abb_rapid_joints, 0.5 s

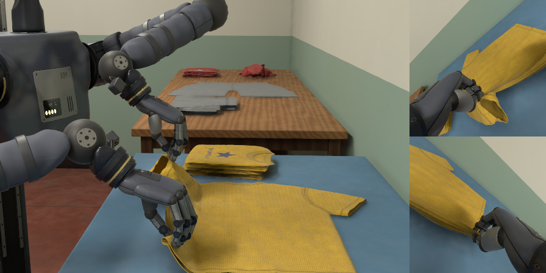R joints 45 59 -49 121 48 -58 32, 534 -197 57, 19 9 -98, 89 41 21, 0, tips 16 43 122, 21 58 125, 4 58 125, -12 53 122, -28 55 109. L joints 116 15 -106 133 77 -98 141, 383 51 121, 4 2 -100, -91 -42 -5, 0, tips 16 -55 118, 23 -56 125, 5 -52 124, -12 -50 122, -28 -52 109. Torso joints 551. Base. Camera 961 -949 438, -43 87 -23, 90 44 0
T_ROB_R: MoveAbsJ [45.0,59.0,-48.7,121.1,48.0,-58.2,32.1], vmax, fine, tool0;
T_ROB_R: g_MoveTo 0.0;
T_ROB_R: Set_thumb [16.4,43.3,121.9];
T_ROB_R: Set_index [21.2,58.2,125.2];
T_ROB_R: Set_middle [3.6,57.6,124.9];
T_ROB_R: Set_ring [-12.4,53.4,122.0];
T_ROB_R: Set_little [-28.0,55.5,109.0];
T_ROB_L: MoveAbsJ [115.8,14.7,-105.7,133.1,77.3,-97.7,140.5], vmax, fine, tool0;
T_ROB_L: g_MoveTo 0.0;
T_ROB_L: Set_thumb [15.9,-54.7,118.3];
T_ROB_L: Set_index [22.8,-56.4,125.4];
T_ROB_L: Set_middle [4.8,-51.5,124.3];
T_ROB_L: Set_ring [-12.1,-49.9,121.8];
T_ROB_L: Set_little [-27.9,-51.9,109.2];
Set_torso [550.9];
Set_base [0.0,0.0,0.0];

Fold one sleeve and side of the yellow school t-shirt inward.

T_ROB_R: MoveAbsJ [53.0,52.3,-50.8,114.1,54.5,-68.8,28.0], vmax, fine, tool0;
T_ROB_R: Set_thumb [16.3,53.3,117.9];
T_ROB_R: Set_index [20.6,49.4,122.2];
T_ROB_R: Set_middle [3.9,54.2,123.5];
T_ROB_R: Set_ring [-12.4,53.1,122.0];
T_ROB_R: Set_little [-27.9,55.4,109.0];
T_ROB_L: MoveAbsJ [116.7,23.9,-105.5,126.8,79.3,-92.0,125.3], vmax, fine, tool0;
T_ROB_L: Set_thumb [20.1,-77.2,102.9];
T_ROB_L: Set_index [19.4,-33.8,114.3];
T_ROB_L: Set_middle [4.3,-43.7,119.7];
T_ROB_L: Set_ring [-12.1,-50.7,121.7];
T_ROB_L: Set_little [-27.7,-52.7,109.2];
